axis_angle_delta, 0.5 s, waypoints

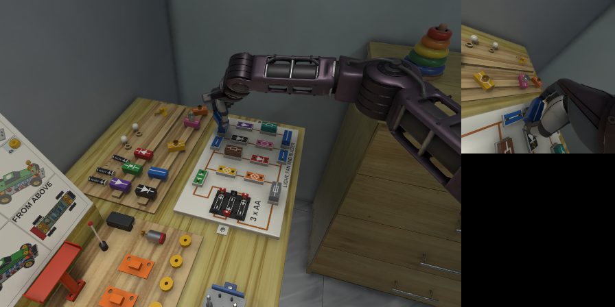R 575 -493 108, 0 1 -100, 67 -74 0, 26, tips 12 13 104, 13 67 105, 5 38 53, -8 35 47, -18 35 43. Base. Camera 359 74 568, 22 -68 -70, -95 -32 2

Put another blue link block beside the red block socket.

position: 0.1 0.0 -0.1; rotation: 0.41 0.91 -0.04 0.1; gripper: 1.2; thumb: 0.1 1.3 -0.2; index: 0.1 -1.2 -0.2; middle: 0.0 0.0 0.0; ring: 0.0 -0.1 0.0; little: 0.1 -0.1 0.1
base: 1.2 12.6 -12.5
